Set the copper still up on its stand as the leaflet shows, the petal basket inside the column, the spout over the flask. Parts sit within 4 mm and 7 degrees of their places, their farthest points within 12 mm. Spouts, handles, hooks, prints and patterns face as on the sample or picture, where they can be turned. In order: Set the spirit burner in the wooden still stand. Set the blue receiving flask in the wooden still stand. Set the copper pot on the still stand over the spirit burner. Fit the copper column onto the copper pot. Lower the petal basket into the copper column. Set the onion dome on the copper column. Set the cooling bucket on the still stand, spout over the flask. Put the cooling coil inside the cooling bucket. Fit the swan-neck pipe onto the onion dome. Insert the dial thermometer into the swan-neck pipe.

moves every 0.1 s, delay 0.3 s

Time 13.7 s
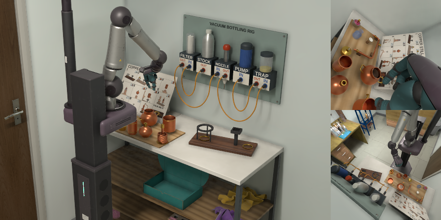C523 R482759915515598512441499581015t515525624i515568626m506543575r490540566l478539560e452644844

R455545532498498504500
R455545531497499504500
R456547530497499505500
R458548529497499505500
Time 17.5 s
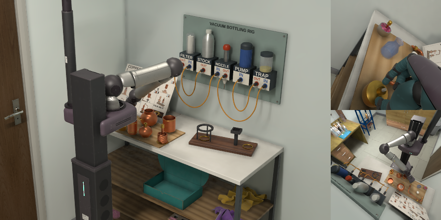C523 R440826946498600502438497578009t515530624i515565626m506543575r490540566l478539560e513718883

Rt500504500i501494500
Rt500503499i500496499
Rt500507498i501492497m500500498r500500498l500500498
Rt501511496i502488495m500500497r500500497l501500497
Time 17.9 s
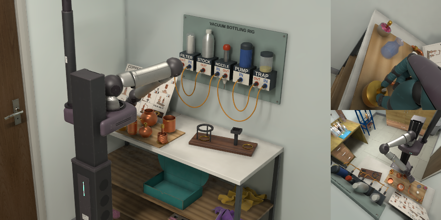C523 R440826946498600502438497578004t515533625i515560626m506543575r490540566l478539560e513718883

Rt501512496m500500497
R500495499t502513496i502488496m500500497r500500497l501501497
R500487499m500500497r500500497
R501473499m500500497r500500497l500500498
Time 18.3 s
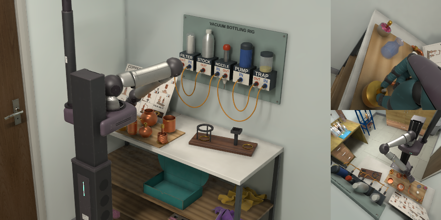C523 R440826946498600502438497578003t515533624i516558625m506543572r490540564l479539557e513718883

R502458498500502499500m500500497r500500497l500500498
R506446495500504500500e484434489
R512439490500506500500m500500497r500501497l500501498e479423479
R522439485500508500500e474418469
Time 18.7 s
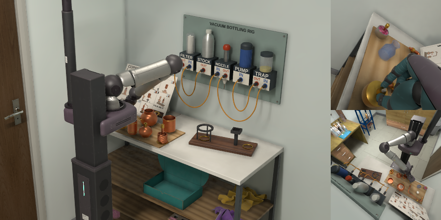C523 R440819946498600502438498578003t515533624i516558625m506544568r490540560l479540554e512710883

R532445478500509500500m500500497l500501498e469420460
R542457472500510500500m500500497r499501499
R551470467500510500500
R556482464500510500500m500501498r499501499l500501499e477459457
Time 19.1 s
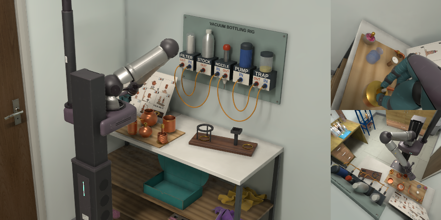C523 R445802943499600502443497582003t515533624i516558625m506544566r491541557l479541552e507691877

R559491463500510500500e484472461
R561497465500510500500e489482467
R563501467499509500500e491487473
R565502470499509500500e493491480
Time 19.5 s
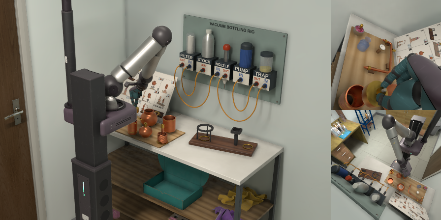C523 R461792932499600503453497588003t515533624i516558625m506545563r490542556l478542551e498671862

R566502473499510500500e495494486
R567501477500510500500
R568501480500510500500
R569501484500510500500
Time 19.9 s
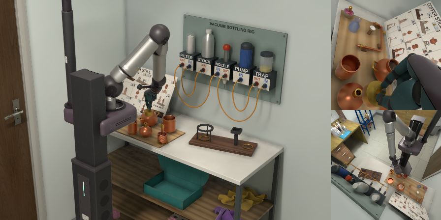C523 R483792922499600502463497593003t515533624i516558625m506545562r490542556l478542551e495666851

R569501487500510499500e508507500
R569501490500509499500e511511501
R570501492500509499500e513513503
R570502494500510500500e515516506
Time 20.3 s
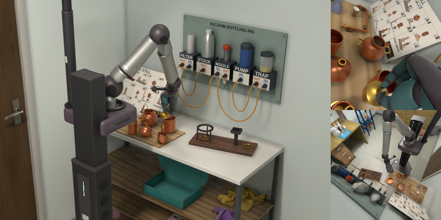C523 R508793915499600503476497597003t515533624i516558625m506545562r490542556l478542551e496666849

R570502496500510500500e517519508
R569504497500510500500e519522509
R569506496500509499500e520525509
R564509496500508499500e521528509
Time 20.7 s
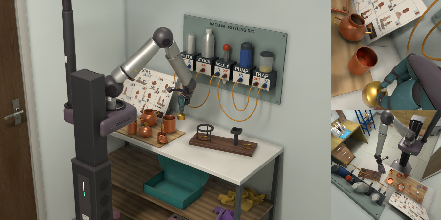C523 R529793913499600503485497599003t515533624i516558625m506545562r490542556l478542551e499670850

R556513497500506499500e521530508
R541516498
R524518499
R511515499
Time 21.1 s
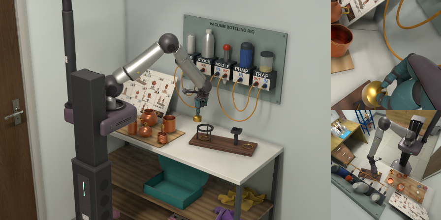C523 R551796912500600503495497600003t515533624i516558625m506545562r490542556l478542551e506678853

R503509499
R500504499
hold
hold
